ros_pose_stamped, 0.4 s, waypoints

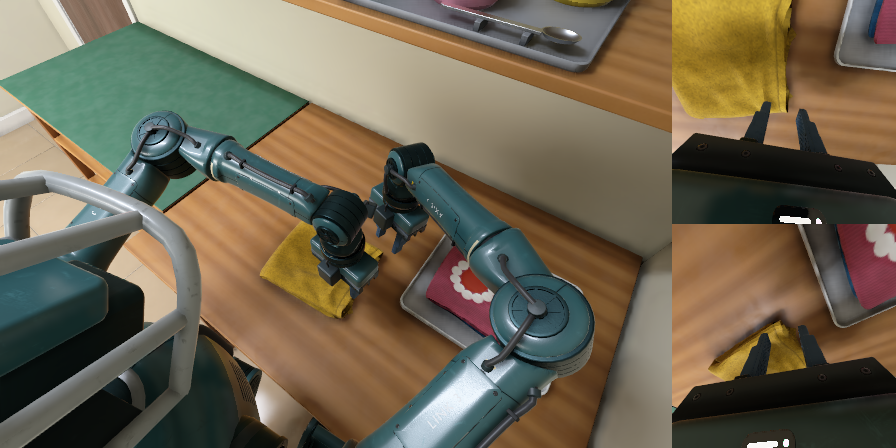R 507 -120 886, -5 4 -100, -42 -91 -1, 40. L 368 -94 901, 5 -3 -100, -26 -97 2, 37. Base. Camera 105 -229 1492, 51 30 -81, 49 -87 -1
right_pose: {position: {x: 0.5073, y: -0.1200, z: 0.8861}, orientation: {x: -0.976, y: 0.215, z: 0.028, w: 0.012}}
right_gripper: {position: 0.0397}
left_pose: {position: {x: 0.3685, y: -0.0937, z: 0.9011}, orientation: {x: 0.991, y: -0.131, z: 0.025, w: 0.013}}
left_gripper: {position: 0.0366}
base: {forward: 0.0000, left: 0.0000, turn_left: 0.000}

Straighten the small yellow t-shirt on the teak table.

right_pose: {position: {x: 0.5079, y: -0.1012, z: 0.8782}, orientation: {x: -0.910, y: 0.405, z: 0.068, w: -0.066}}
right_gripper: {position: 0.0419}
left_pose: {position: {x: 0.4038, y: -0.0159, z: 0.9135}, orientation: {x: 0.932, y: -0.360, z: -0.004, w: 0.035}}
left_gripper: {position: 0.0393}
